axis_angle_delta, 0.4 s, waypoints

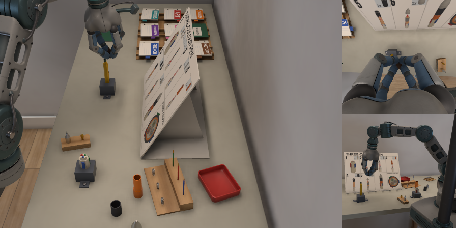R 472 308 182, 12 7 -99, -82 -55 -14, 8, tips 0 -13 157, 13 0 157, 0 14 157, -14 0 157. Camera 433 -806 798, 16 77 -61, 98 -20 1

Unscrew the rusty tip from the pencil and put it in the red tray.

position: 3.1 -10.6 0.2; rotation: 0.51 -0.43 -0.75 25.2; gripper: 0.0; thumb: 0.0 1.4 -0.7; index: -2.2 0.0 -1.4; middle: 0.0 -2.3 -1.5; ring: 2.2 0.0 -1.4
